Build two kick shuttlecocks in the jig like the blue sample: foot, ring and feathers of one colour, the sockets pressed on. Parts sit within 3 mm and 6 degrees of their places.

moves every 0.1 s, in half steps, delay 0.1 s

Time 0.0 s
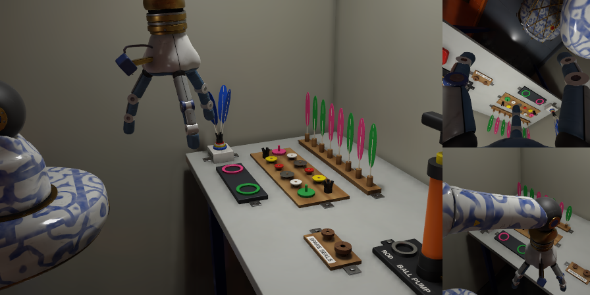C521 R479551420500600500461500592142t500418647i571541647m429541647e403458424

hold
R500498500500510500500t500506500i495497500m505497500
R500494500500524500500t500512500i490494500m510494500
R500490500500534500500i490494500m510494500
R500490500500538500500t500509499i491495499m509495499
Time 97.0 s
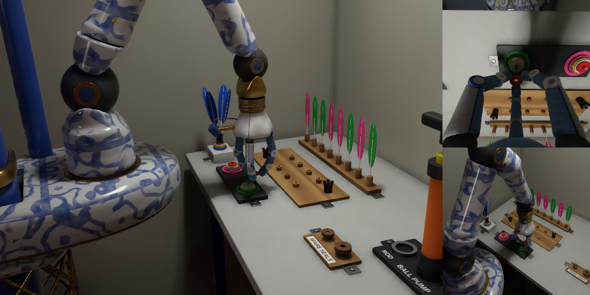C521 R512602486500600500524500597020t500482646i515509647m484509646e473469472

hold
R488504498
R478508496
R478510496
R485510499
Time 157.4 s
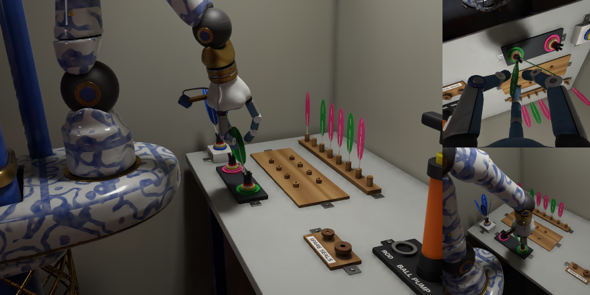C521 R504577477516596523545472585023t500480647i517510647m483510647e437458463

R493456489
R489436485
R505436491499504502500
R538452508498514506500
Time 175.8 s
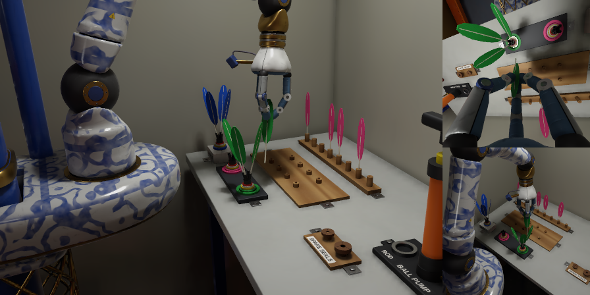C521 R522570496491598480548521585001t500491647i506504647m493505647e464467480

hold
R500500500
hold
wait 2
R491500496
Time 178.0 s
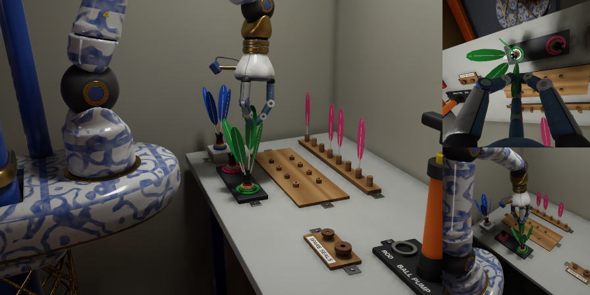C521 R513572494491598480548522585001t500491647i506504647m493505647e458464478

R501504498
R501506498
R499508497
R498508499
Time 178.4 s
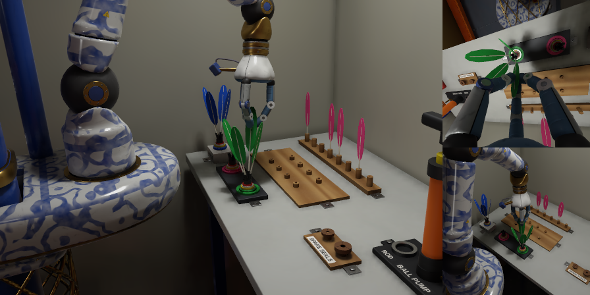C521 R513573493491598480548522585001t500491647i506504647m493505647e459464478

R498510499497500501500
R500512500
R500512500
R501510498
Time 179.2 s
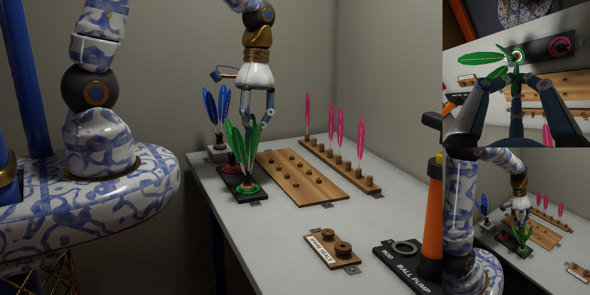C521 R512577493490597478548525584001t500491647i506504647m493505647e461465480

hold
Rt500502499i498499499m502499499
Rt500501500i499500500m501500500
Rt500499500i501500500m499501500
Rt500498500i502501500m498501500
Rt500497500i502501500m498501500
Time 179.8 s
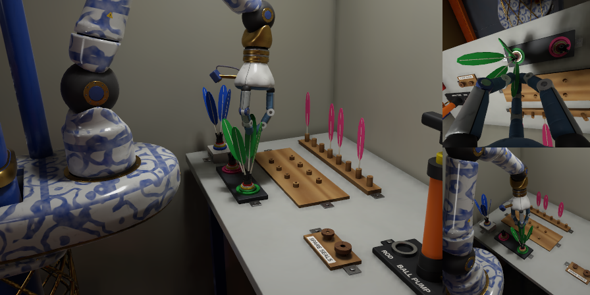C521 R512577493490597478548525584003t500490647i507505647m492506647e461465480

Rt500497500i503501500m497501500
Rt500492500i508504500m492504500
Rt500492500i509504500m492504500
hold
Ri504502500
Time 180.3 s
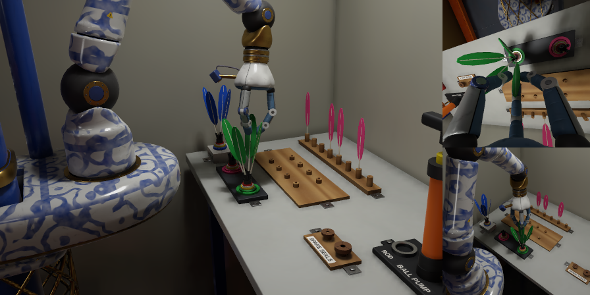C521 R512577493490597478548525584016t500482647i513508647m486508647e461465480

hold
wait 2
R502500501
R503498503
hold
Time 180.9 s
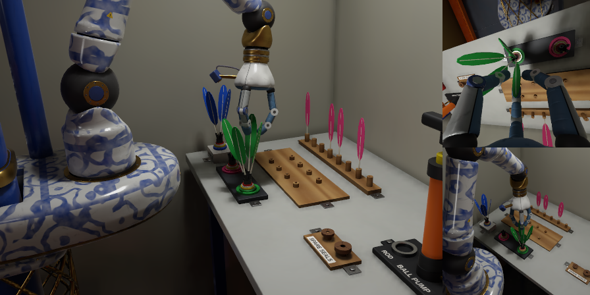C521 R512577493490597478548525584024t500480647i517510647m483510647e462466480

R502488505
R503472508
R506452513
R509432516
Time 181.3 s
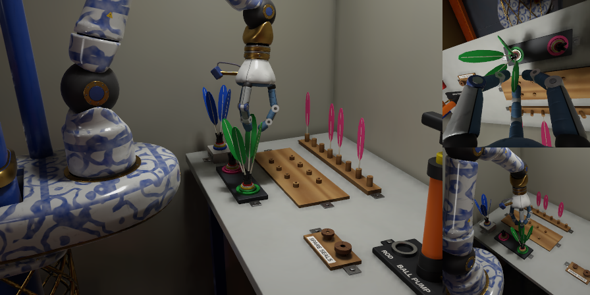C521 R513575494490597478548525584024t500480647i517510647m483510647e461465480

R518434532503506499500
R535458556503516497500
R550484577504524495500
R559500588505530493500
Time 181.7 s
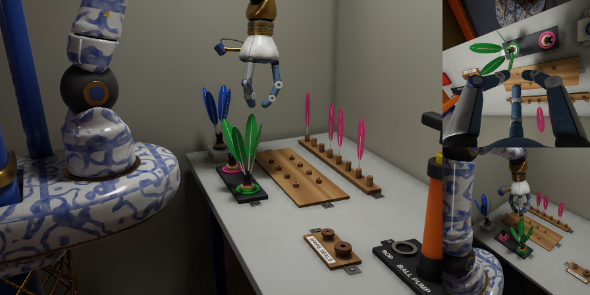C521 R517563501490597480552523582024t500480647i517510647m483510647e459465480

R560506591507532492500e547534550
R560510591508532490500
R562510592508530490500
R562508592508530490500
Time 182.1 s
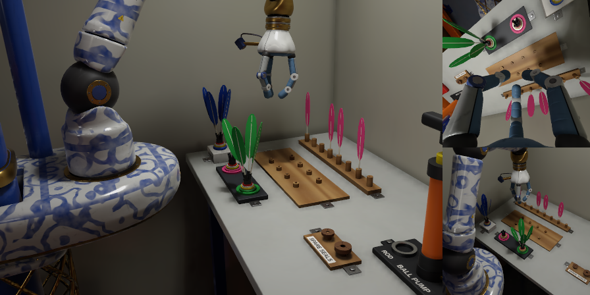C521 R529563520491598485570517570024t500480647i517510647m483510647e470472490

R562508592508532490500
R560510591508532490500
R562510592510532491500
R562508592510532491500
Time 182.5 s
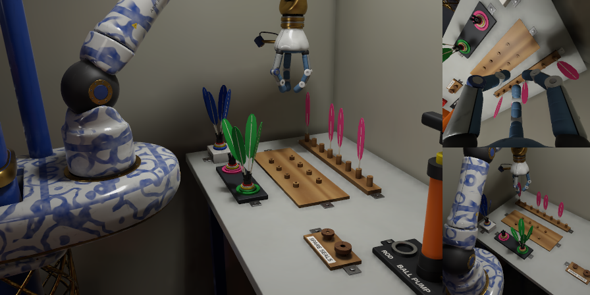C521 R541565540494599492584510553024t500480647i517510647m483510647e479483501

R559510588508530490500
R554512583507528492500
R548520572507524492500
R531542544504516495500
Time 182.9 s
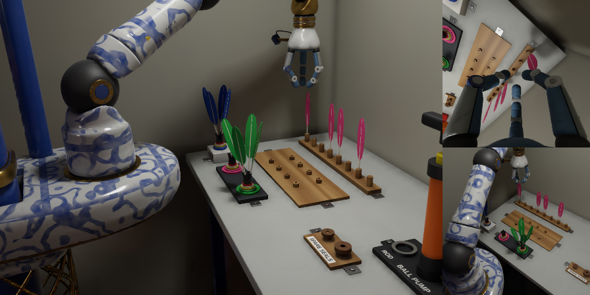C521 R553566558498600498594503534024t500480647i517510647m483510647e489503511

R514558518
R505550504
R502534501
R500518500
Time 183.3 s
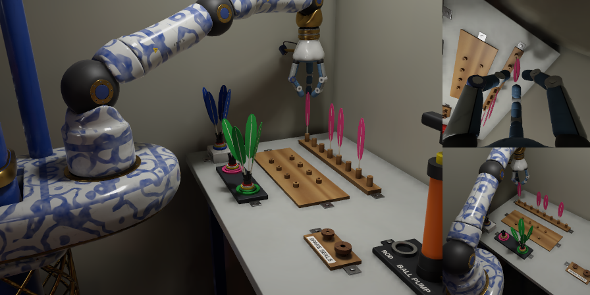C521 R557576564499600499596501527024t500480647i517510647m483510647e493515515

R500508500
hold
hold
R500500500
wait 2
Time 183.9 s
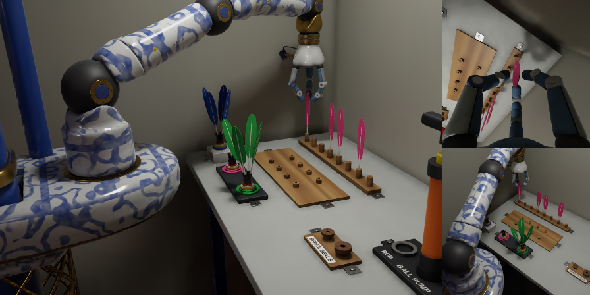C521 R557578564500600499596500527024t500480647i517510647m483510647e493514515

Rt500504500i496498500m504497500
Rt500506500i495497500m505497500
Rt500506500i495497500m505497500
Rt500506499i494497499m506497499
Rt500506499i495497499m505497499
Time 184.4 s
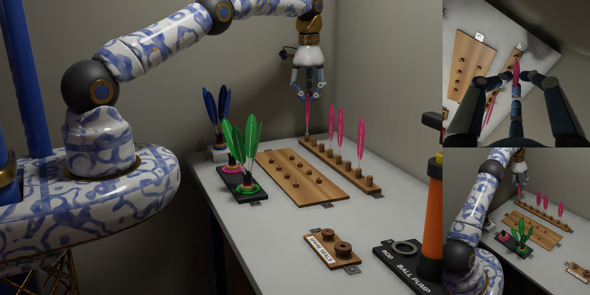C521 R557578564500600499596500527013t500485647i513507647m487507647e493514515

Rt500506500i495497500m505497500
Ri496497500m504497500
Rt500501500i496497500m504497500
Rt500501499m501499499
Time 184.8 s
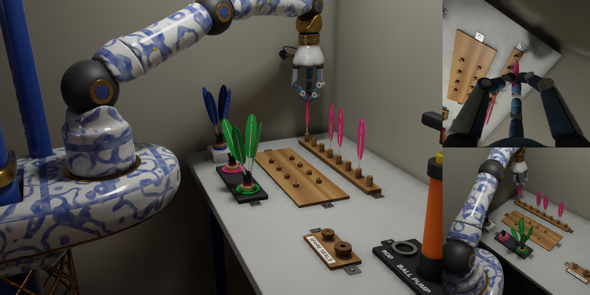C521 R557578564500600499596500527003t500490647i508505647m492505647e493514515

Rt500504497i496498497m504497497
Rt500505498
R500494500t500505498i497498498
R500486500t500504499
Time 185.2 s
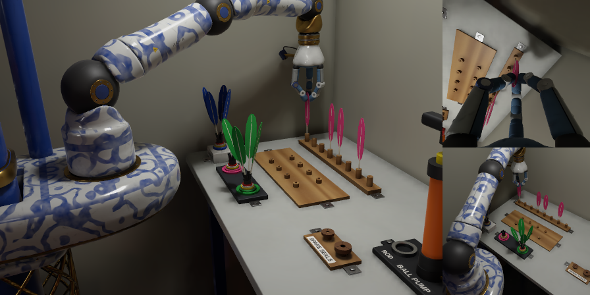C521 R557578564500600499596500527001t500491647i507505646m493504646e493514515

R500470500
R499458497501502498500
R492446493501506498500
R482446485499510497500
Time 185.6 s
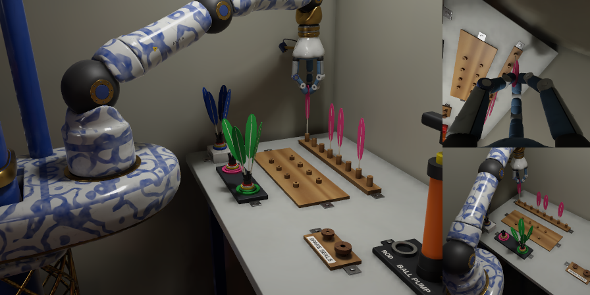C521 R557572564501600500597500526001t500491647i507505647m493505647e493513514

R464464471498520495500
R448482457499530491500
R440490450498534489500i497496498
R439494447498536489500
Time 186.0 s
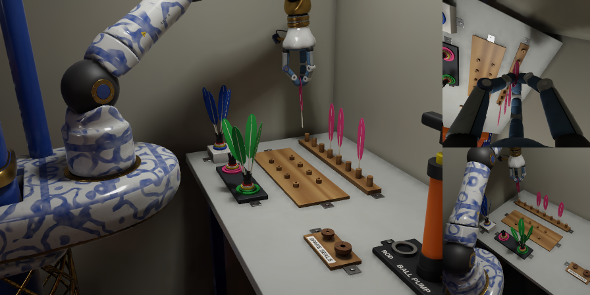C521 R549565557505600499599495510001t500491647i507505647m493505647e483495511

R440498450497536490500
R440496450497534490500
R442496450497534490500t500504498i498497498m502497499
R441496452497536492500
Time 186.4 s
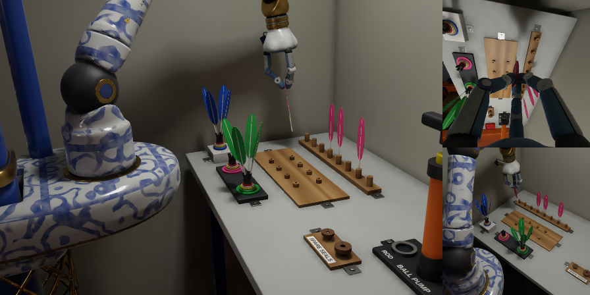C521 R537564547513599496598486485001t500491647i507504647m493505646e468478504

R441496452497536492500
R439496451497534490500
R434496449497534490500
R429498450497532492500
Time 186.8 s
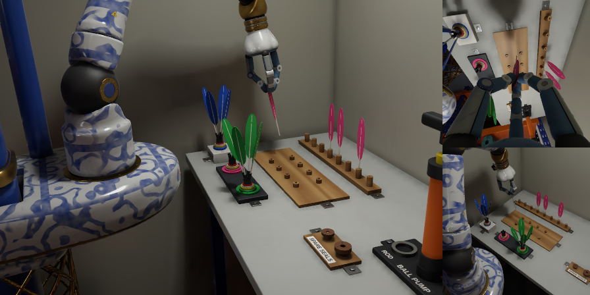C521 R525563536518598491590479461001t500491647i507504647m493505647e456469498

R424504458498522495500
R425508467499512497500
R441506480498506499500
R467504490
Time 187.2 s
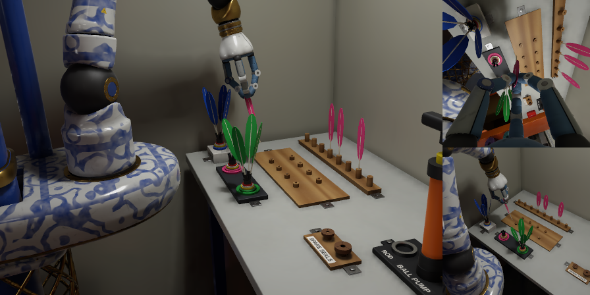C521 R509564528521597488582476449001t500491647i507504647m493505647e445463489

R484502496
hold
R496500499
hold
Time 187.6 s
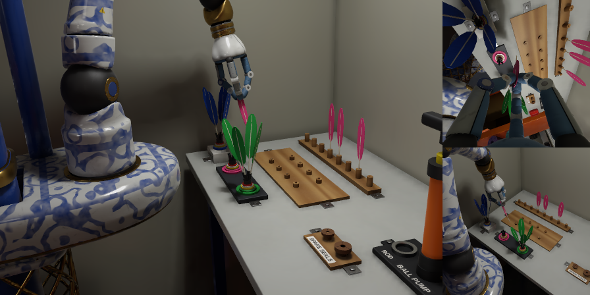C521 R506565527521597487582476448001t500491647i507504647m493505647e443462486

R500500500
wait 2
R490500498
R478500496
R462500492497498501500
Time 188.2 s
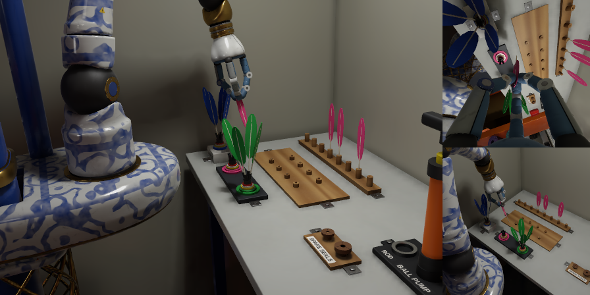C521 R505565527520597487582476449001t500491647i507504647m493505647e443462486

R449500487497498503500
R441500486497498503500
R444502485497498503500
R464508488
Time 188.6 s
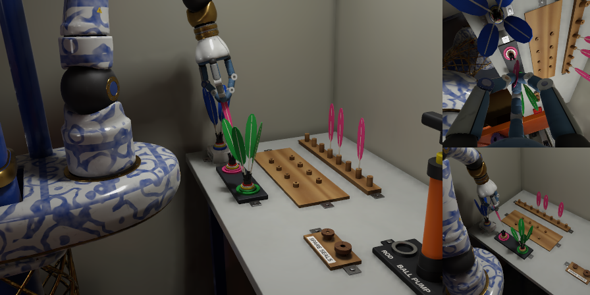C521 R494565524519597485583476450001t500491647i507504647m493505647e440460481

R483514494
hold
R498506499
hold
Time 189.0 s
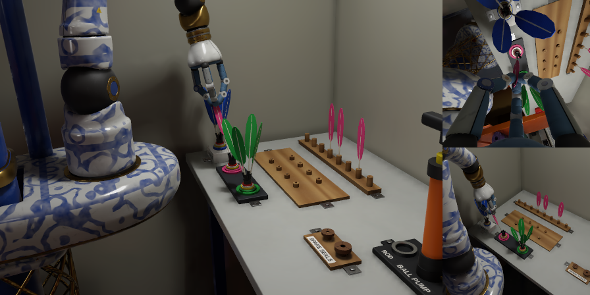C521 R491567523519597484584476451001t500491647i507504647m493505647e439460479

hold
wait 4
R503502499
R503504499
R500504500
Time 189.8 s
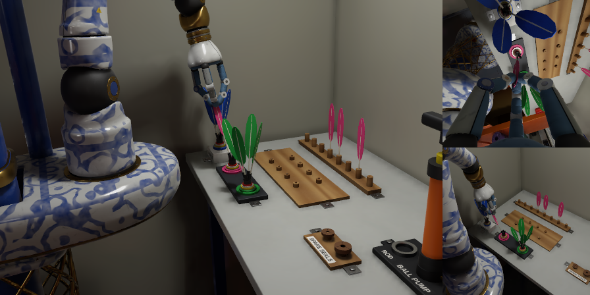C521 R491568523519597485584476451001t500491647i507504647m493505647e439460479

R500504500
R501504498
R503506499
R503510499
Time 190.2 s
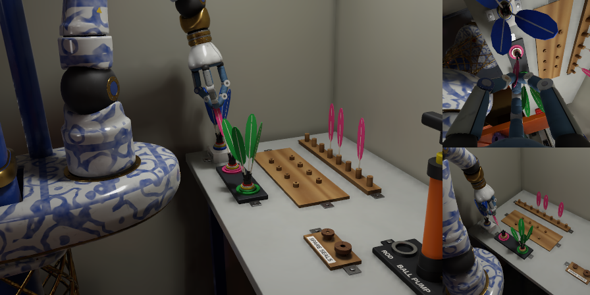C521 R491569522519597484584476451001t500491647i507504647m493505647e439460480

R501512498498500499500
R501512498
R500510500
R500510500501500498500
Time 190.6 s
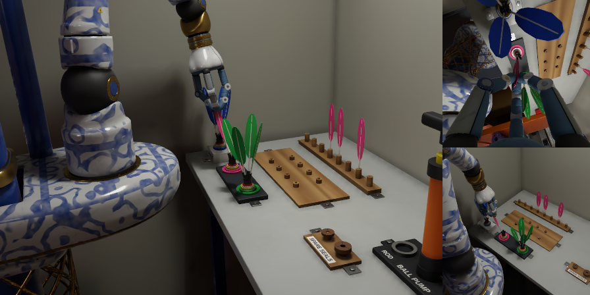C521 R491571522519597484584475451001t500491647i507504647m493505647e440460482

R500508500
hold
R500502500498500499500
hold
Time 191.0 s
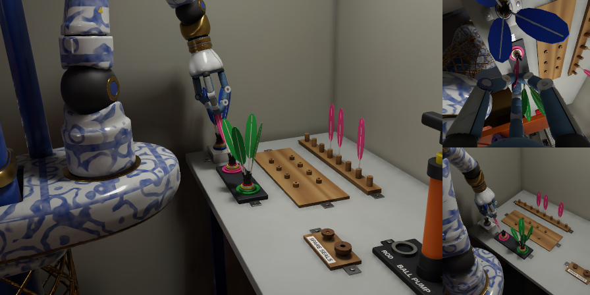C521 R491572522520597484583475451001t500491647i507504647m493505647e440461482

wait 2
Ri499498499
Rt500501500i500499500m501499500
Rt500499500i501500500m499500500
Rt500498500i501501500m499501500
Rt500498500i502501500m498501500
Rt500498500i503501500m497501500
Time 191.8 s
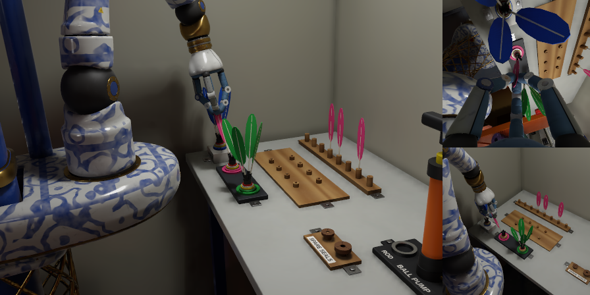C521 R491573522520597483583474451003t500489647i508505647m492505647e440461483

Rt500495500i505503500m494503500
Rt500491500i508504500m491505500
Ri507504500
hold
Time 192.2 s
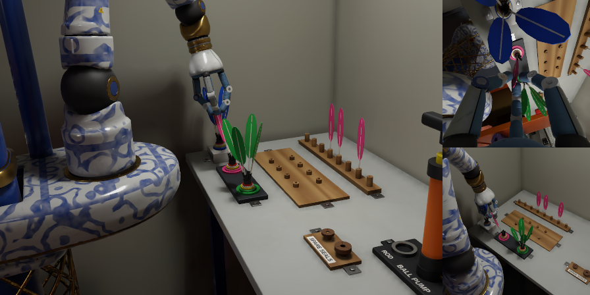C521 R491573522520597483583474451017t500483647i514508647m486508647e440461483

Rm498501500
hold
R500498500
R500496500
R499494502
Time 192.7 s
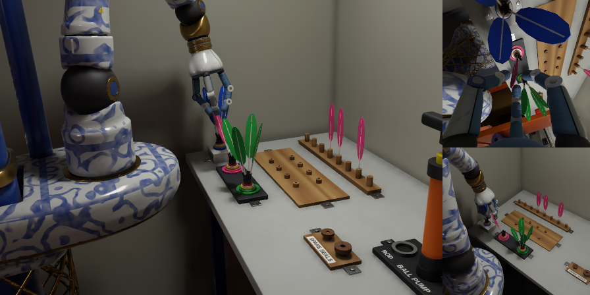C521 R491573522520597483583474451024t500480647i517510647m483510647e440461483

R497482503
R492464505
R488442510
R491430512500498500500
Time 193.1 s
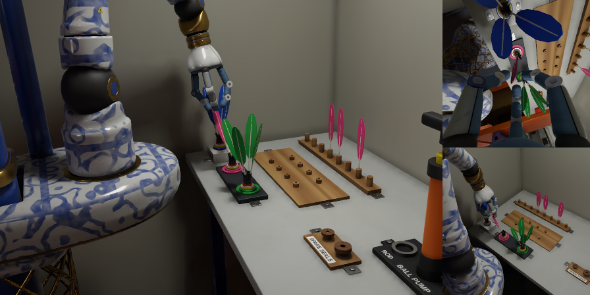C521 R490569523520597483583474451024t500480647i517510647m483510647e439460480

R522448498501492503500
R558474481502484507500
R588500471501476509500
R599512465501474509500
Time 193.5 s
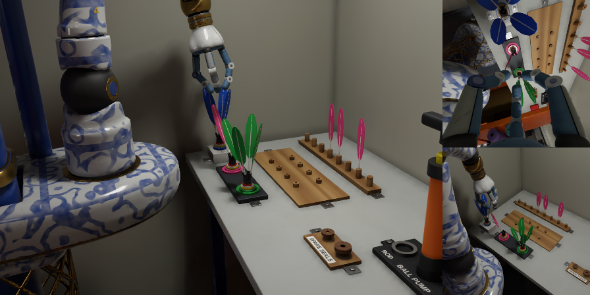C521 R495558523519597485587476456024t500480647i517510647m483510647e438459475

R602518462503474508500
R602518462503474508500
R604516462503472508500
R604512462503472508500
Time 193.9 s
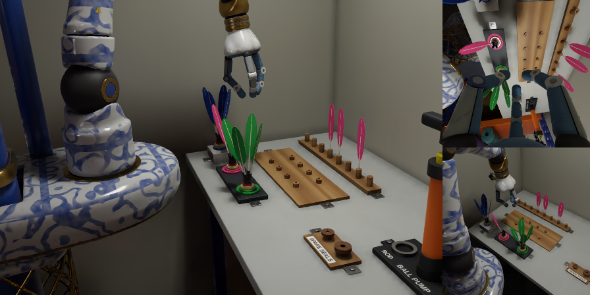C521 R516561516514598490595483473024t500480647i517510647m483510647e446462483

R604510462503472508500e566528534
R604508462502472505500
R606508463502472505500
R604508462503472508500
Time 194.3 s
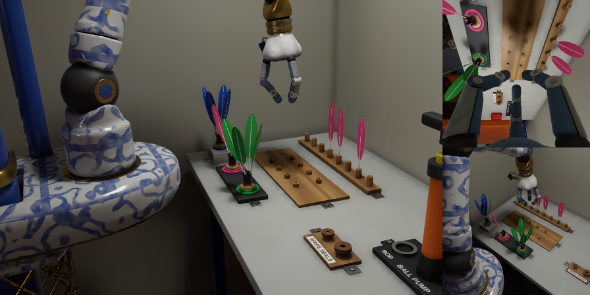C521 R538564508510599494599490492024t500480647i517510647m483510647e461468490

R604508462503472508500
R604508462503472508500
R604508462503472508500
R601512465502474505500
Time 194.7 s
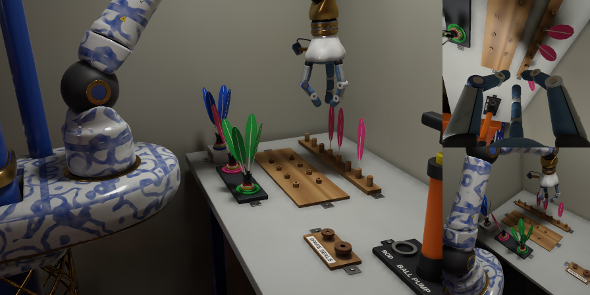C521 R559565501504600498599496512024t500480647i517510647m483510647e480479490

R576530475503480503500
R546550485501488503500
R520564493
R507568498501498498500
